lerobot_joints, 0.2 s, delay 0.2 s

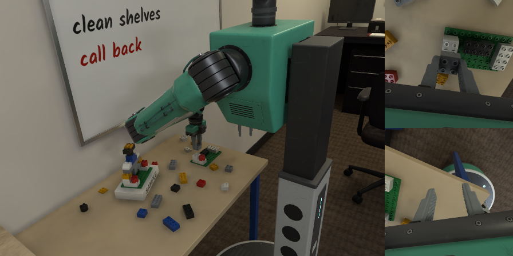R joints 61 73 -114 129 -134 58 -56, 296 -339 108, -1 1 -100, -80 -60 0, 44. L joints 55 3 -92 86 55 -85 88, 441 -117 104, 0 1 -100, 4 -100 -1, 31. Torso joints 772. Base. Camera -375 888 817, 58 -69 -43, -79 -62 -6
{"right_j1.pos": 61.1, "right_j2.pos": 73.4, "right_j3.pos": -114.4, "right_j4.pos": 129.5, "right_j5.pos": -134.4, "right_j6.pos": 58.4, "right_j7.pos": -56.0, "right_grip.pos": 40, "left_j1.pos": 54.9, "left_j2.pos": 2.7, "left_j3.pos": -92.5, "left_j4.pos": 86.4, "left_j5.pos": 54.9, "left_j6.pos": -84.6, "left_j7.pos": 88.4, "left_grip.pos": 28, "t1.pos": 772.4, "forward.pos": 0.0, "left.pos": 0.0, "turn_left.pos": 0.0}

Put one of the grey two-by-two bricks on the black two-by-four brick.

{"right_j1.pos": 61.0, "right_j2.pos": 73.2, "right_j3.pos": -114.4, "right_j4.pos": 129.4, "right_j5.pos": -134.5, "right_j6.pos": 58.5, "right_j7.pos": -55.8, "right_grip.pos": 40, "left_j1.pos": 52.5, "left_j2.pos": -7.2, "left_j3.pos": -93.1, "left_j4.pos": 70.7, "left_j5.pos": 53.5, "left_j6.pos": -80.0, "left_j7.pos": 85.9, "left_grip.pos": 0, "t1.pos": 773.5, "forward.pos": -0.1, "left.pos": 0.0, "turn_left.pos": 0.0}
